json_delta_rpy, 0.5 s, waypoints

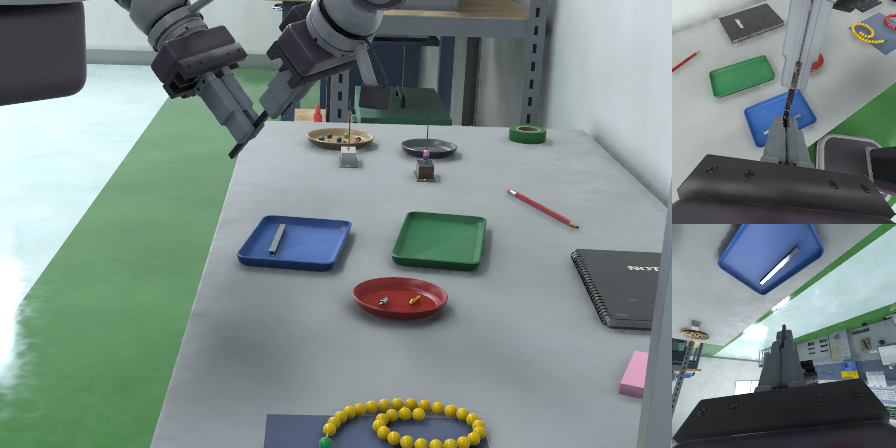R 468 -72 974, 10 71 -70, -99 1 -13, 5. L 473 -19 936, 10 -71 -70, -99 0 -14, 6. Camera -375 -872 1201, 73 61 -30, 65 -76 3

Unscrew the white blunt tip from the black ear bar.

{"right": {"position": {"x": 0.2, "y": 0.8, "z": 0.1}, "rotation": {"roll": 0.4, "pitch": 4.8, "yaw": -5.2}, "grip": 0.21}, "left": {"position": {"x": -0.2, "y": 0.0, "z": 0.0}, "rotation": {"roll": 0.0, "pitch": 0.0, "yaw": -0.1}, "grip": 0.00}}
